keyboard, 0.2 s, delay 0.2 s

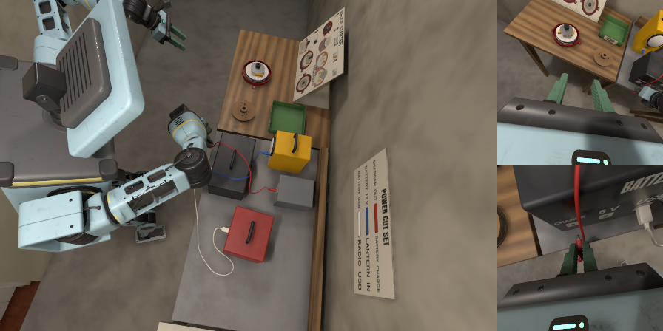R -57 1063 533, 49 87 -10, -22 1 -98, 11. L -177 823 865, 71 70 5, 7 0 -100, 45. Base. Camera 1912, 10 92 38, 99 -11 0

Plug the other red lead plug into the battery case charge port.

R> d7 x11
